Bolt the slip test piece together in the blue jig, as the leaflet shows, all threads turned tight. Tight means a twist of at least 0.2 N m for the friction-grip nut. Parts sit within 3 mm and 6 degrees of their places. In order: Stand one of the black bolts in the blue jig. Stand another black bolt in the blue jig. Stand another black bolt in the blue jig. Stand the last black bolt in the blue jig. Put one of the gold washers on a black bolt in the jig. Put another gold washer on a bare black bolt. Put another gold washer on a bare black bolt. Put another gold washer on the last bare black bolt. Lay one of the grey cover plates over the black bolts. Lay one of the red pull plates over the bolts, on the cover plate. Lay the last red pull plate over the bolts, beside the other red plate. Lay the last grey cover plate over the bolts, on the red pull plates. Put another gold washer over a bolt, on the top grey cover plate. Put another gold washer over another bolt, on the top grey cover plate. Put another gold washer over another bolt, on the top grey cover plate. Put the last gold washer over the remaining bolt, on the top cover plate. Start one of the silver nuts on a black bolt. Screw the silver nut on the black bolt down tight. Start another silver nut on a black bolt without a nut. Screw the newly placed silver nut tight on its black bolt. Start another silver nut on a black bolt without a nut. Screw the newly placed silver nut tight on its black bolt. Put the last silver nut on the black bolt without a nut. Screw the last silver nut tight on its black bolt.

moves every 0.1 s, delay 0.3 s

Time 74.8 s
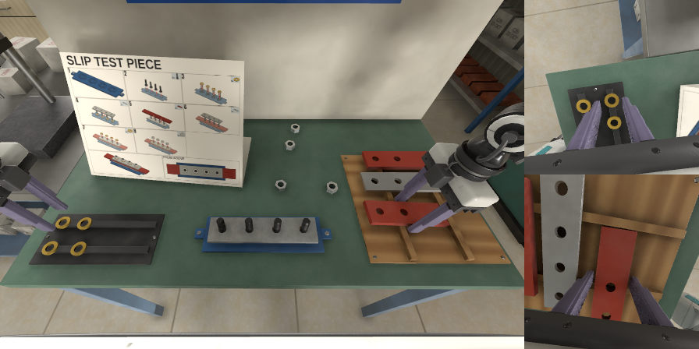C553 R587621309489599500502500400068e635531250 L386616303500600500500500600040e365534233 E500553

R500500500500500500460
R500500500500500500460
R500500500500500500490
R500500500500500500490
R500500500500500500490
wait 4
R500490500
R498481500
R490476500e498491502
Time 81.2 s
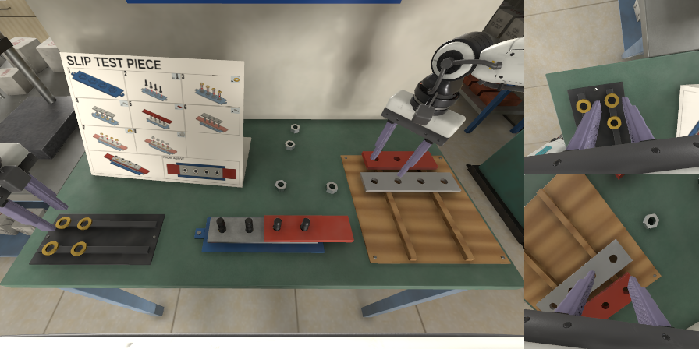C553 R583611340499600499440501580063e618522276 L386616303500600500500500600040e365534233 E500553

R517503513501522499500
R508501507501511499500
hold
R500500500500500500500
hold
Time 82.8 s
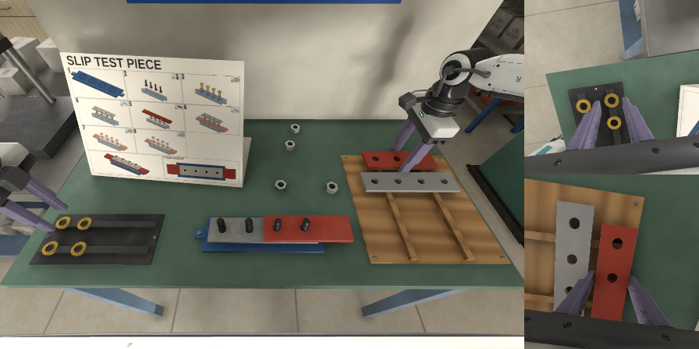C553 R597621351500600500500500600063e613530281 L386616303500600500500500600040e365534233 E500553

R500500500500500500490
R500498500500500500490
R500490500500500500490e500491499
R499481499501499500500
R493477499501495500500
R485478495500490500500
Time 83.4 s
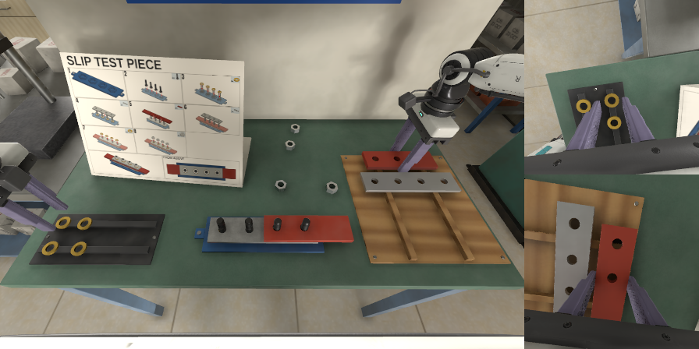C553 R597621351500600500500500600058e613530281 L386616303500600500500500600040e365534233 E500553

R472482489500480500500
R461485483500471500500
R451487478500464500500
R447486477500460500500
R444486476500459500500
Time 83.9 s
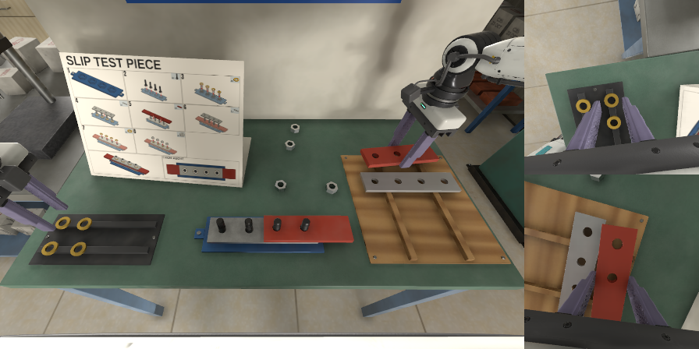C553 R593614349500600500489500599058e614524279 L386616303500600500500500600040e365534232 E500553

R445485476500459501500
R445486476499460501500e484491511
R445486476499460500500e480490513
R445487476500459500500e476492515
R445488476500459501500e474493515
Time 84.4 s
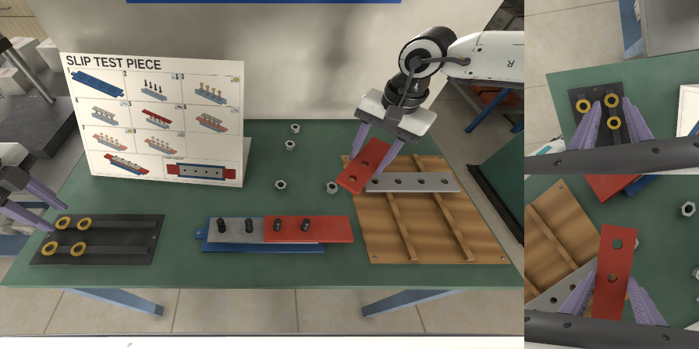C553 R563607335500600500421500561058e611520281 L386616303500600500500500600040e365534232 E500553

R445492476500460501500e470495516
R445495476500460500500e467499517
R445497476500459500500e462500517
R445497476500459501500e460500515
R445497476500459501500e458501513
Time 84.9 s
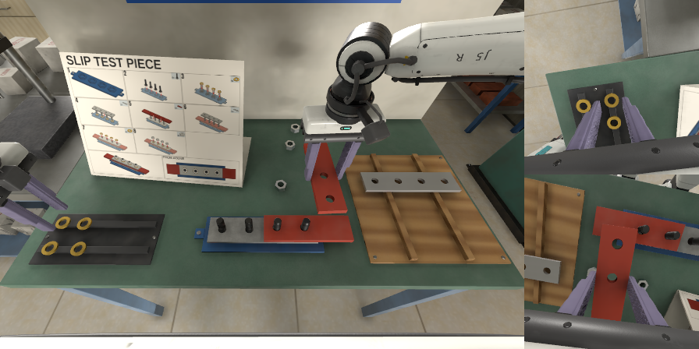C553 R533602322500600500401500488058e598516289 L386615303500600500500500600040e365534232 E500553

R446497476500459501500e456503511
R446496476500460501500e454503508
R446497476500460500500e452504505
R451497478500464500500e455505502
R459497482500469501500e463506500
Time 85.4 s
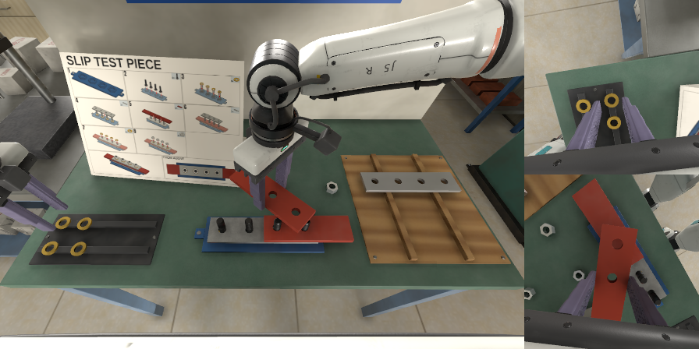C553 R506602310501600500433500426058e575517297 L386616303500600500500500600040e365534232 E500553

R472501488500479501500e475505499
R484505493500488501500e485504499
R494504498e495503500
R499499500
hold
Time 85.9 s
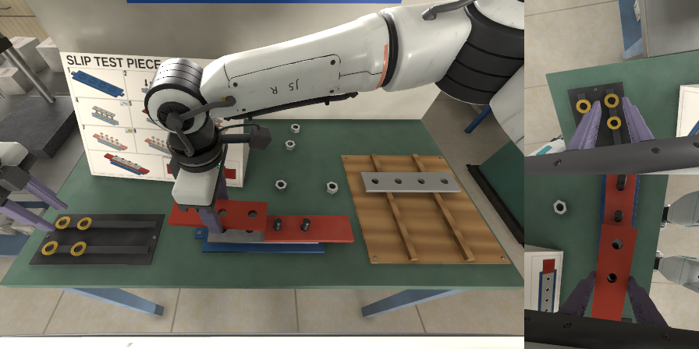C553 R480603298501600500496500400058e553521298 L386616303500600500500500600040e365534232 E500553

R501497500500500500500
hold
hold
R500501499
R500506499
R501509499
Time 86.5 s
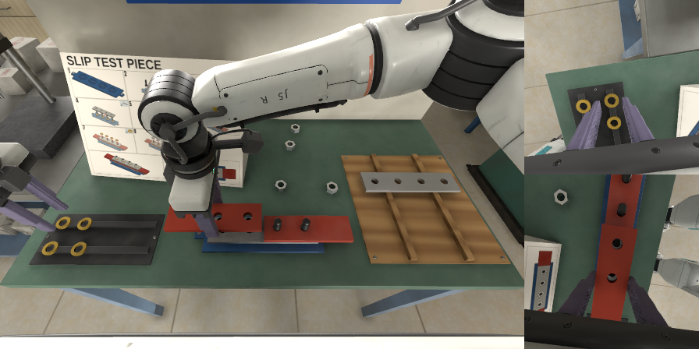C553 R478605298500600500500500400058e552522298 L386616303500600500500500600040e365534232 E500553

R501510500
R500513500
R499515500
R500514500
R500515500500500500510
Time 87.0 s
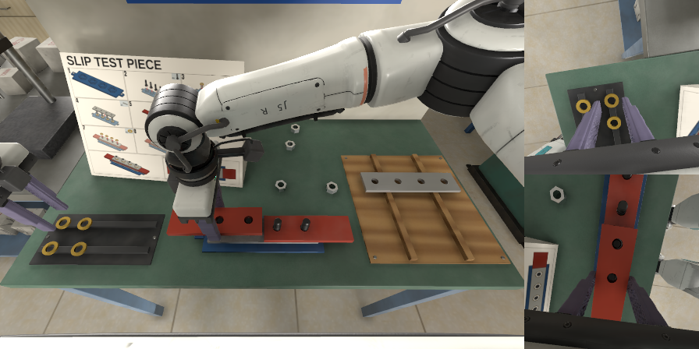C553 R478609298500600500500500400058e551524298 L386616303500600500500500600040e365534232 E500553

R500509499
hold
R501500499500500500500
R501501500
hold
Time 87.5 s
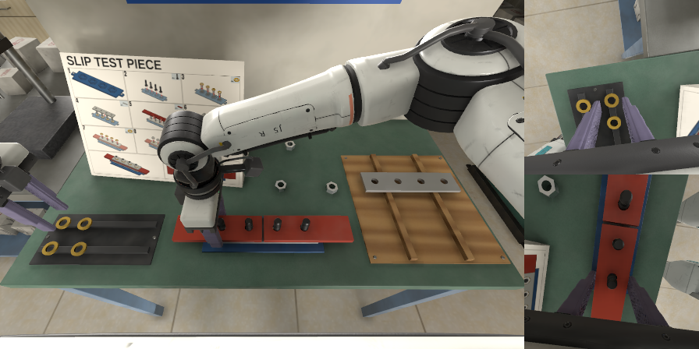C553 R478618298500600500500500400068e550529299 L386616303500600500500500600040e365534233 E500553

hold
hold
R500491500 L500506500
R501481500 L499512501
R508475502 L499515501
R517475505 L500513500500500500460
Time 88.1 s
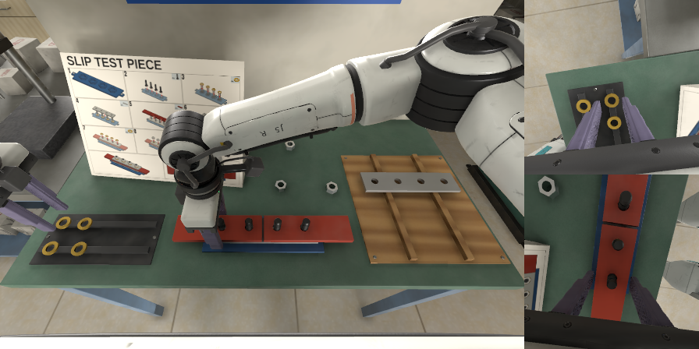C553 R478617298500600500500500400068e550529299 L386616303500600500500500600040e365534233 E500553

R534476510 L501507500
R550479514
R560488517e559487494
R563496518
R564500518
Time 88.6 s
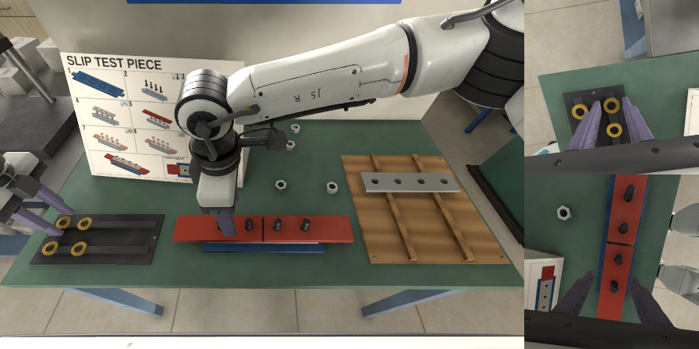C553 R486606300500600500500500400068e560522299 L386622303500600500500500600040e365534234 E500553

R564500518
R564501518 L500500500
R564503518
R563506518
R563510517e538506473
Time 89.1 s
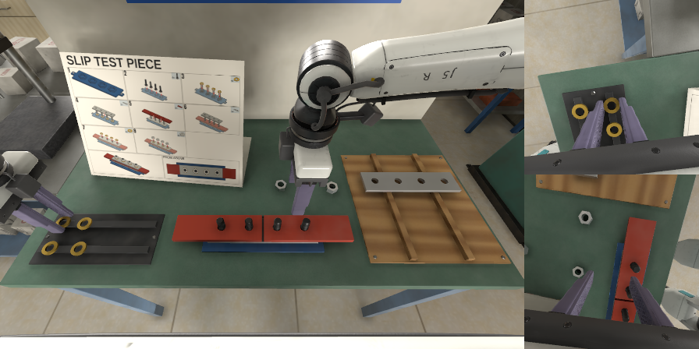C553 R523602311499600500500500400068e592519293 L386622304500600500500500600029e365534234 E500553

R563511518e533505473
R563510518e529508474
R563510518e525508475
R563511518e520508478
R562511518e516508481
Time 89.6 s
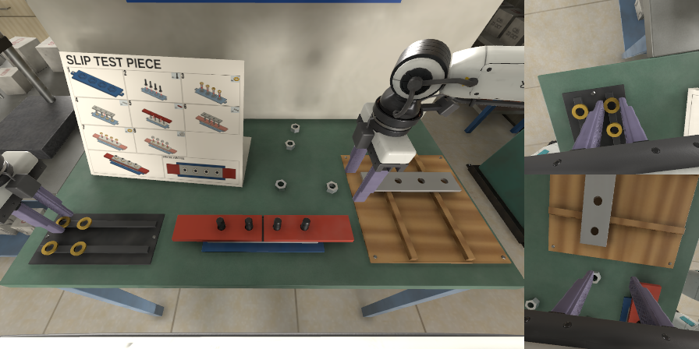C553 R558606321499600500500500400068e615522278 L386622303500600500500500600029e365534234 E500553

R560510517e511506486
R549508514
R535505510
R518503505
R505501502
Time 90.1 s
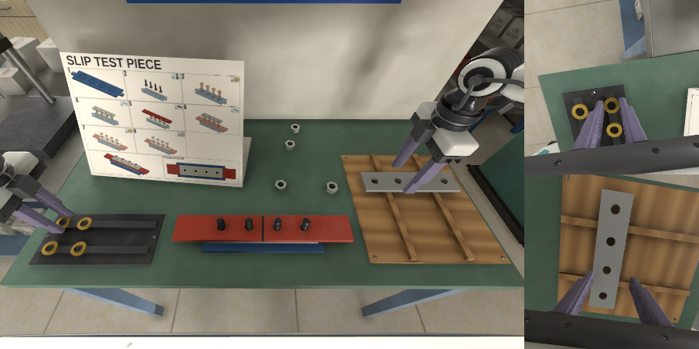C553 R591612330500600499500499400068e626527267 L386622303500600500500500600029e365534234 E500553

hold
hold
hold
hold
R499508500
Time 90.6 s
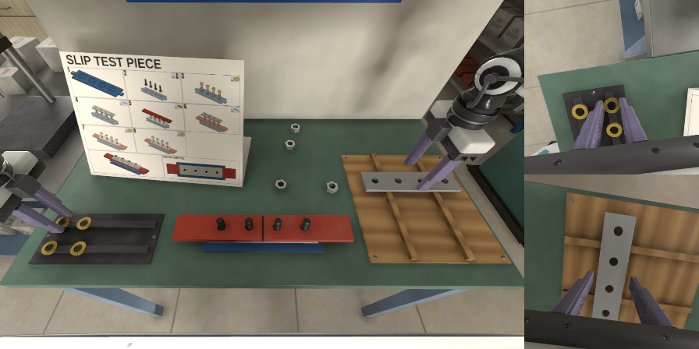C553 R598613332500600500500500400068e627528265 L386621303500600500500500600029e365534234 E500553

R499515500
R500517500
R500515501500500500460
R500509500500500500460
R500503500500500500460
R500500500500500500460
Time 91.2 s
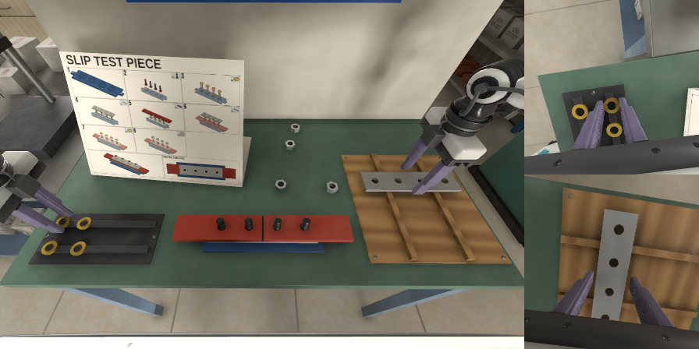C553 R598617332500600500500500400068e627529266 L386621303500600500500500600029e365534234 E500553

R500499500500500500490 L500499500
R500493500500500500490 L500493500
R499486500500500500490 L501487500
R492482498501500500500 L507486499
R481484494 L515488499
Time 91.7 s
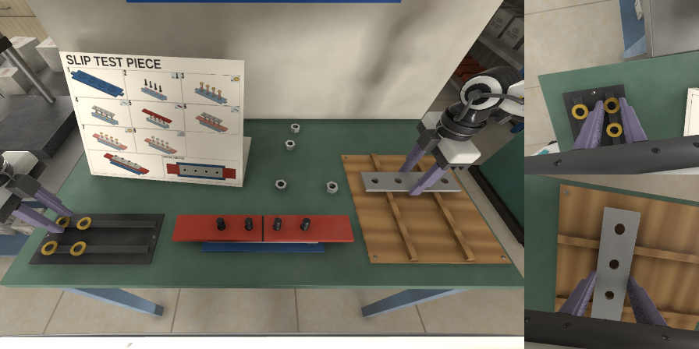C553 R598620332500600500500500400058e626530267 L386621303500600500500500600029e365534234 E500553

R465483488 L530487499
R451482484e493490509 L545485498
R444483481e490488512 L555483497
R442485479e487491516 L559482497e508494528
R441484478e483492519 L560482497e510492534
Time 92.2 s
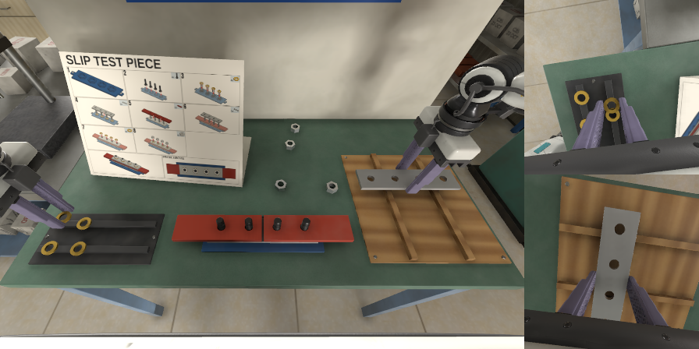C553 R589614329500600500500500400058e626528266 L393614303500600500500500600029e365534234 E500553

R440483479e479489522 L558482498
R441484478e474489524 L547486498
R440484479e471490525 L534490498
R440488478e464492527 L517495498
R439492478e459492527 L505498500
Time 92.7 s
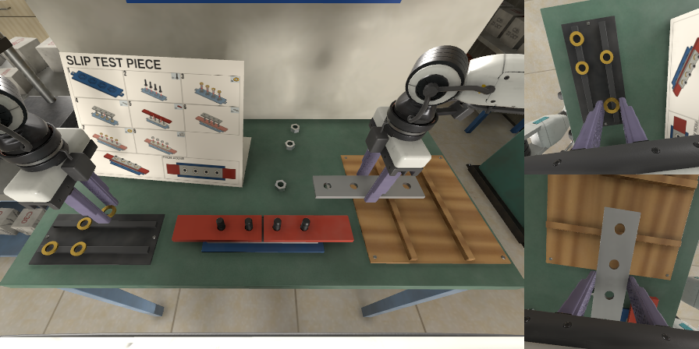C553 R558607318501600500500500400058e618523276 L424605302499600500500500600029e370530251 E500553

R439495478e456492525 L500500500
R440496479e451495523
R444497480e451498519
R449499481e455498514
R464502487
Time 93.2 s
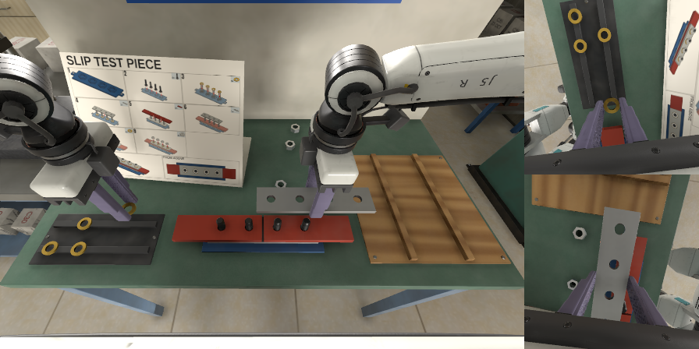C553 R529602307501600500500500400058e597518290 L434602302500600500500500600029e373529257 E500553

R480505494
R493504498
hold
R500497500
hold
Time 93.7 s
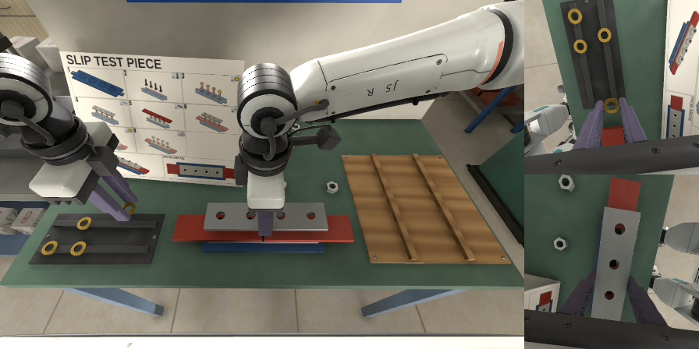C553 R504603298501600500500500400058e576518297 L434602302500600500500500600029e373529257 E500553

R500498500
R500503500
R500508500
R500511500
R500513500
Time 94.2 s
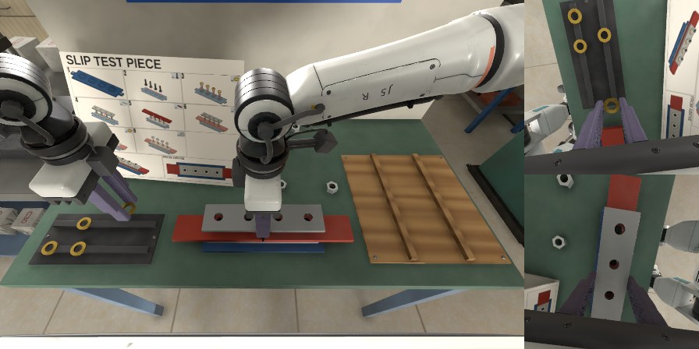C553 R502605298500600500500500400058e575519297 L434602302500600500500500600029e373529257 E500553

R500515500
R500517500500500500510
R500510499
hold
R500500499
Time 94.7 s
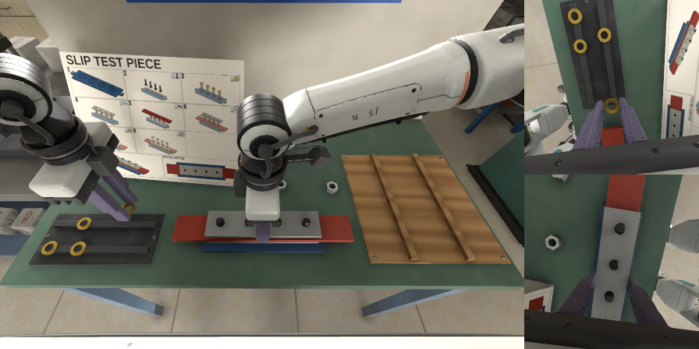C553 R502613298500600500500500400058e574523298 L434602302500600500500500600029e373529257 E500553

hold
hold
hold
R500490500
R501480500500500500472
R505473502500498500500
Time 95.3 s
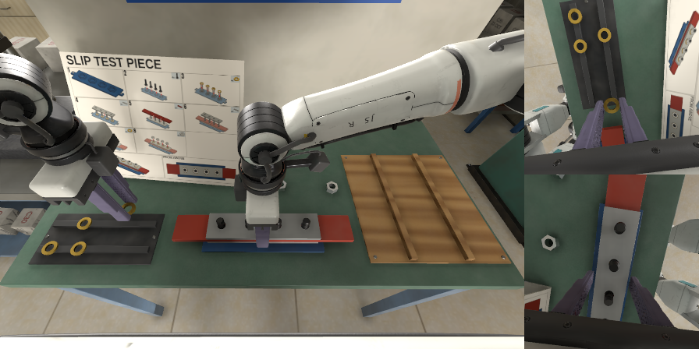C553 R502615298500600500500500400068e574525299 L434602302500600500500500600029e373529257 E500553

R511473503500495500500 L503500500
R524480507500490500500 L516500500
R537490510500485500500 L532500499
R548496513500481500500e546497484 L548499498
R555498515500478500500 L559499498
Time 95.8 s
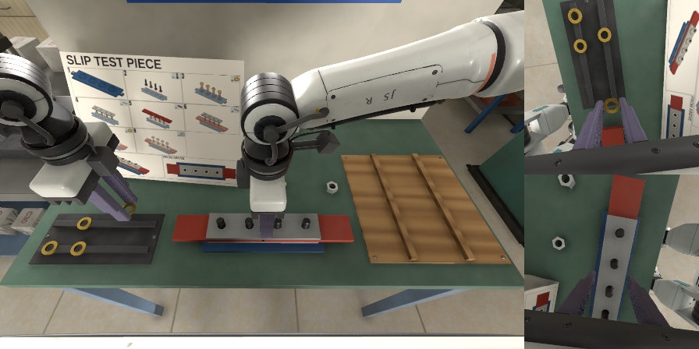C553 R505604299500600500503500400049e578519297 L434602302500600500500500600029e373529258 E500553

R558498516500476499500 L563500497
R559499515499476499500 L563500497
R557499515500476499500 L563500498e550496538
R557498516500476499500 L563500497
R558498516500475499500e531503470 L563500497
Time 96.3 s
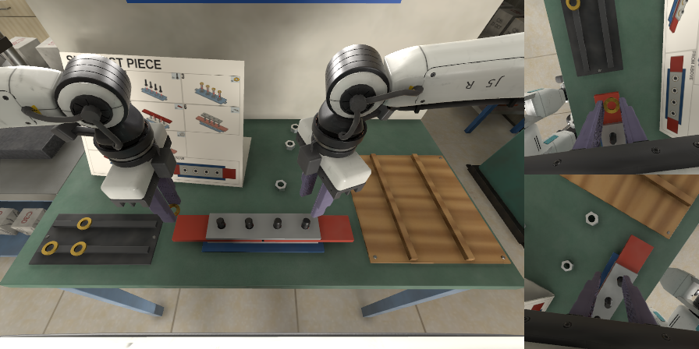C553 R527601305499600501535501406040e602519288 L456602301499600500500500600029e389528278 E500553

R558498516500475499500 L563500497
R558498516500476499500 L563500498
R557498516500476500500 L562500498
R555498515500476500500 L559499498
R551498513500478499500 L553500498
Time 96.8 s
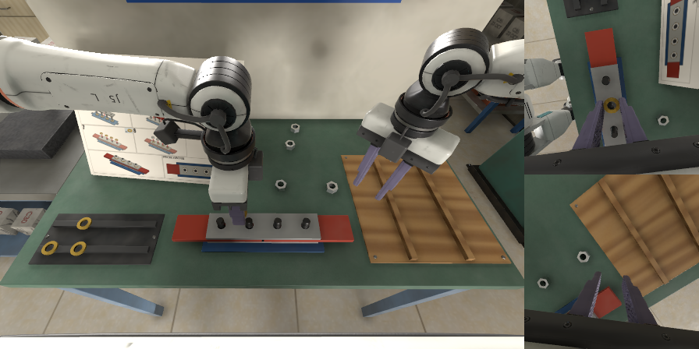C553 R559600313499600500572500431040e622522271 L491602300499600500500500600029e420527296 E500553

R540499511501483499500 L537504499
R527499508501488499500e503498494 L520507500
R513499504500494499500 L507506500
R504499501500498499500
hold
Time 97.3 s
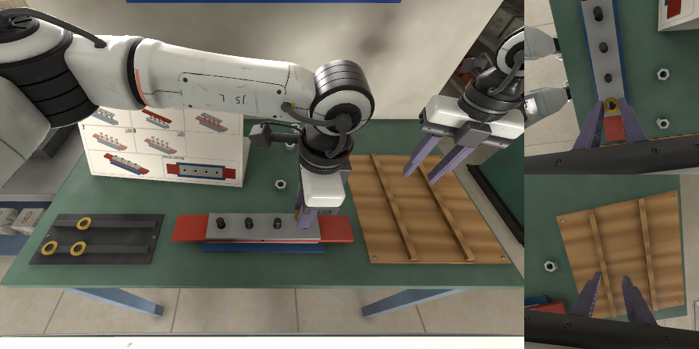C553 R590599322499600500595501469040e630526259 L523603298499600500500500600029e448528299 E500553

hold
L500504501
L500508501
L500511500
L500511500
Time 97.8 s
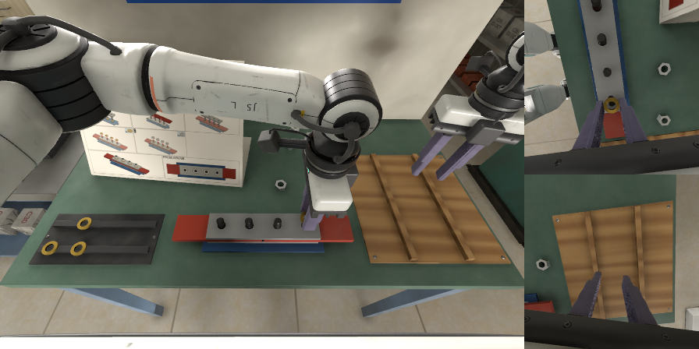C553 R593599323500600500597500474040e631525258 L525604298500600500500500600029e450529299 E500553

L500513500
L500514500500500500511
L500509500
L500503500
hold
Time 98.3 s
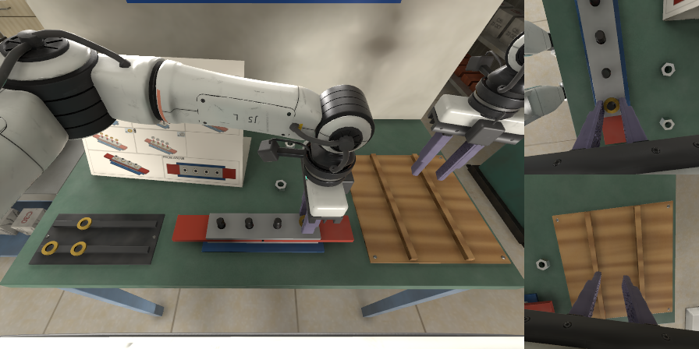C553 R593599323500600500597500474040e631525258 L525610298500600500500500600029e451532299 E500553

hold
hold
L500490500
L499481500
L495477500
L488479499
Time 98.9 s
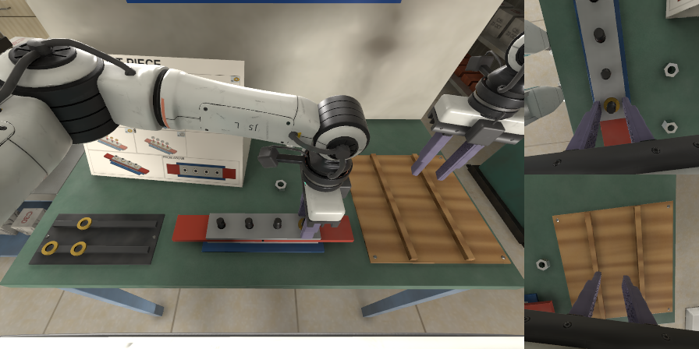C553 R593599323500600500597500474040e631525258 L525613298500600500500500600040e451534299 E500553

L473486498
L458494497
L447499497
L441500496
L438500496
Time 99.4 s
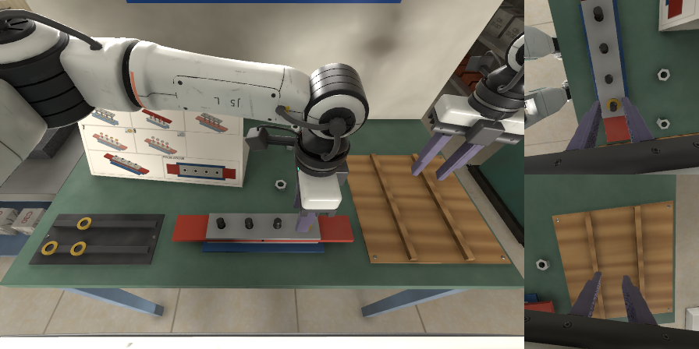C553 R593599323500600500597500474040e631525258 L519603298500600500500500600040e444528299 E500553

L438500495e441497481
L438501495e442495475
L438502496
L438505496
L439507496
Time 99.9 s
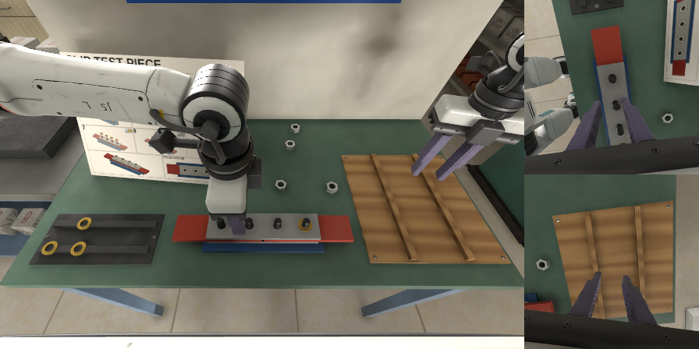C553 R593599323500600500597500474040e631525258 L488602296501600501500499600040e413527293 E500553

L439509495
L439510495
L440510496
L440509496
L439509496
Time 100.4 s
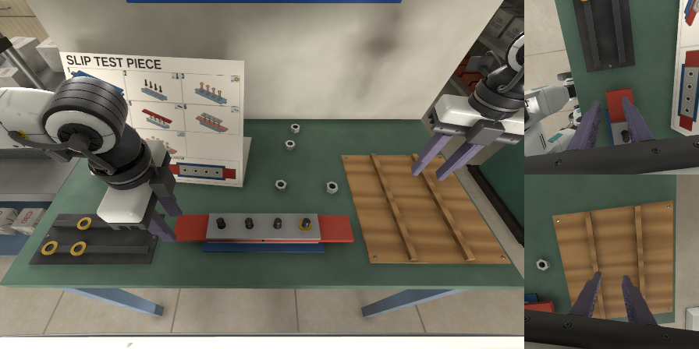C553 R593599323500600500597500474040e631525258 L455605293501600500500500600040e382529271 E500553

L439510496
L439510496
L440510496
L441509496
L443508496
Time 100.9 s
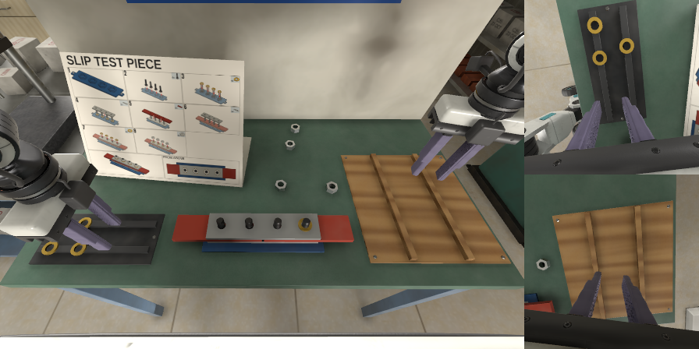C553 R593599323500600500597500474040e631525258 L425609291501600500500500600040e366533240 E500553

L454507497
L468505498
L484502499
L495500500
hold
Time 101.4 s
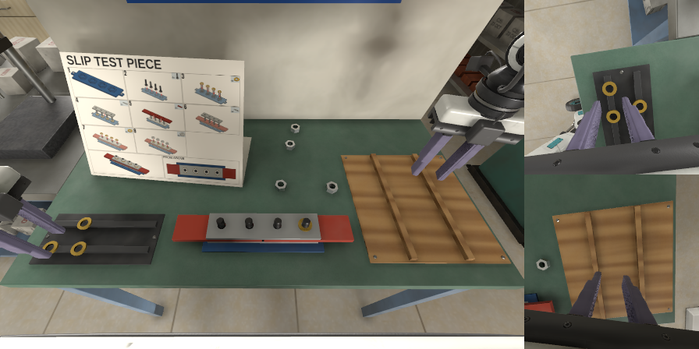C553 R593599323500600500597500474040e631525258 L393615289501600500500500600040e364534220 E500553

hold
L500507501
L499513501
L499515501
L500513500500500500460
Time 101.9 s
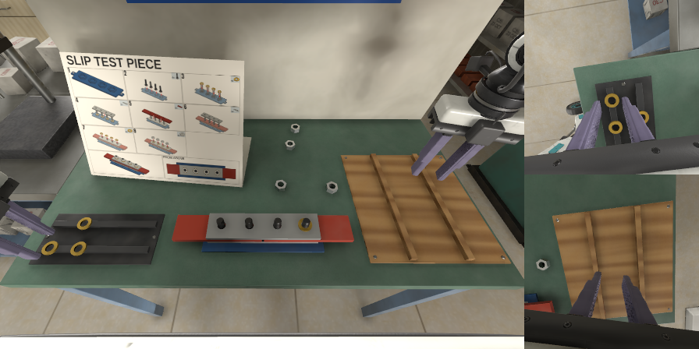C553 R593599323500600500597500474040e631525258 L387616288500600500500500600040e364534218 E500553

L500508500
hold
hold
hold
hold
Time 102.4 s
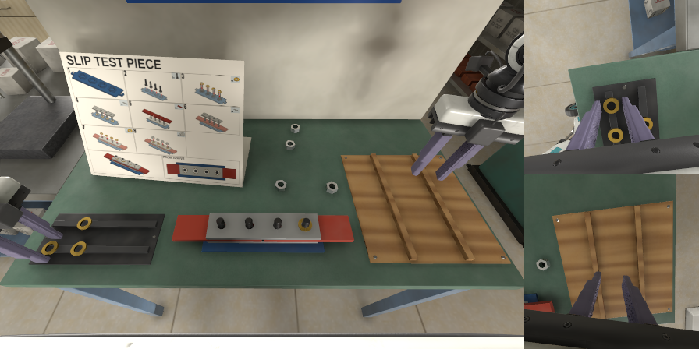C553 R593599323500600500597500474040e631525258 L387622289500600500500500600040e364534220 E500553

L500498500
L500493500
L501487500
L507487500
L515490501
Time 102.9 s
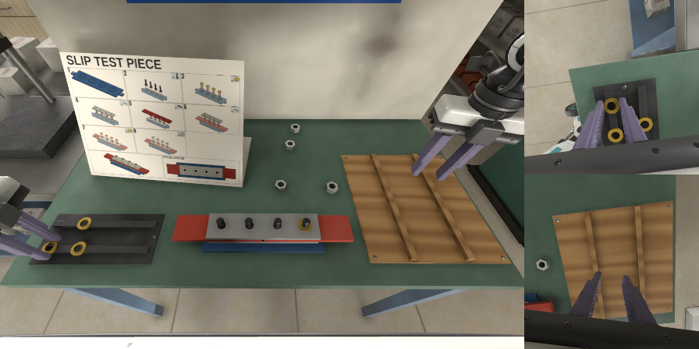C553 R593599323500600500597500474040e631525258 L387621289500600500500500600029e364534220 E500553

L530491503
L544491504
L554491504
Re499500500 L560490505e504497541
L562490505e508495548
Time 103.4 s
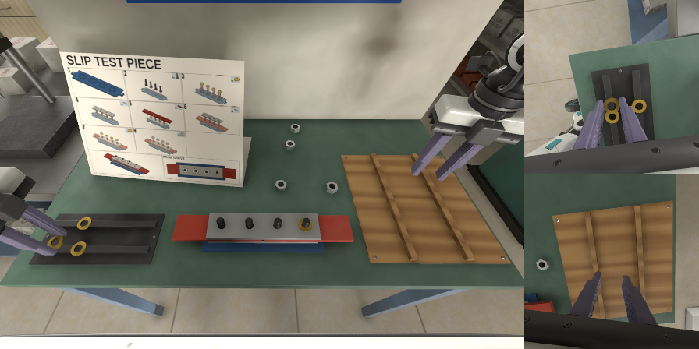C553 R593599323500600500597500474040e631525258 L396615289500600500500500600029e364534221 E500553

L562489505e514494553
L562490504e519493556
L561489505e526492558
L562489505e533492558
L562490504e538493555
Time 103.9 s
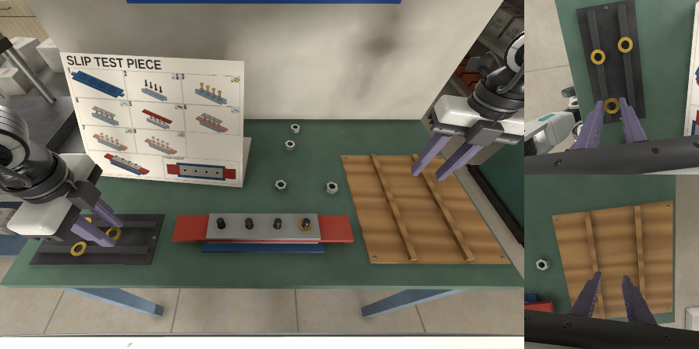C553 R593599323500600500597500474040e631525258 L429610292499600500500500600029e368532245 E500553

L562490505e543492551
L562490505
L562492505
L563496505
L563499504
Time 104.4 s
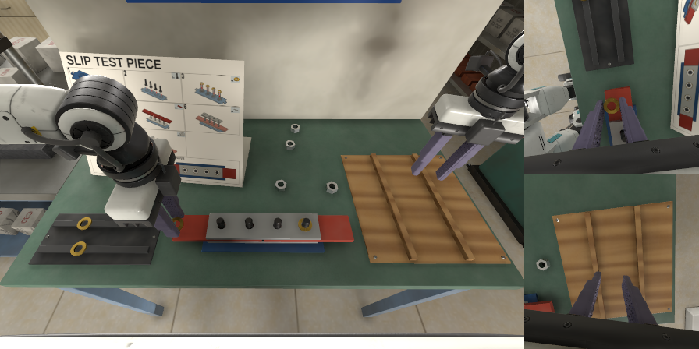C553 R593599323500600500597500474040e631525258 L462604295499600500500500600029e387528277 E500553

L562500504
L559500505
L552500505
L536504504e534501506
L520508503e518500502
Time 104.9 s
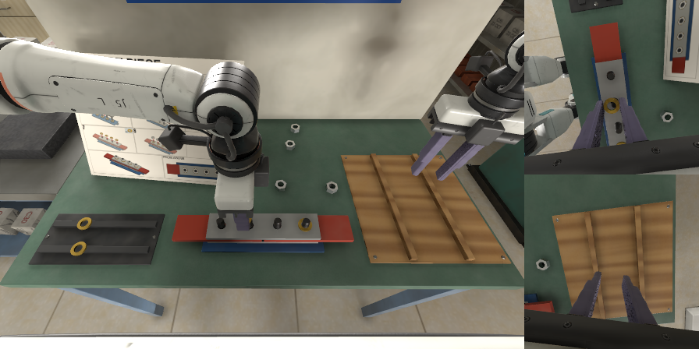C553 R593599323500600500597500474040e631525258 L493602297499600499500501600029e419527296 E500553

L508506502e507502501
L502502501
hold
hold
L499504500
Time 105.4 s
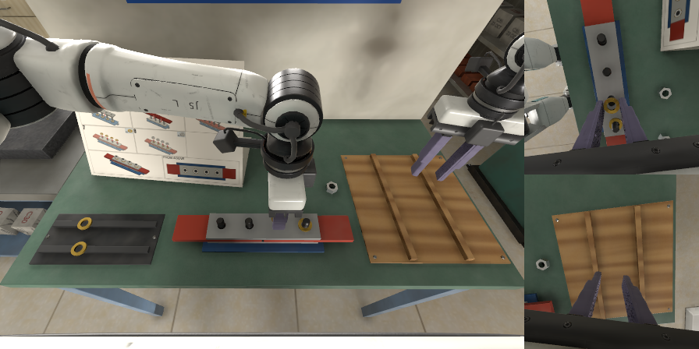C553 R593600323500600500597500474040e631526258 L510605298500600500500500600029e436529299 E500553

L499508500
L499510500
L500511500
L500514500
L500514500500500500511
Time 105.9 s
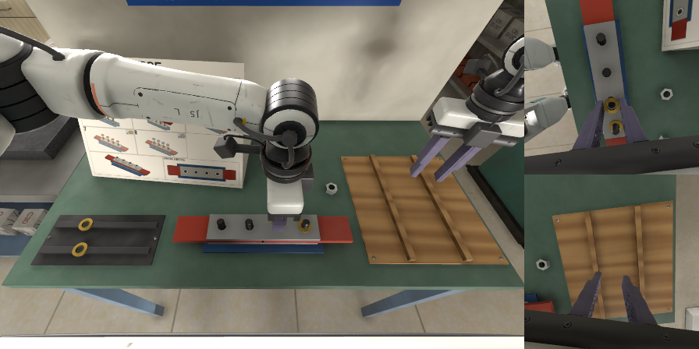C553 R593601323500600500597500474040e631526258 L510607298500600500500500600029e435530299 E500553

L500509500
hold
hold
hold
hold
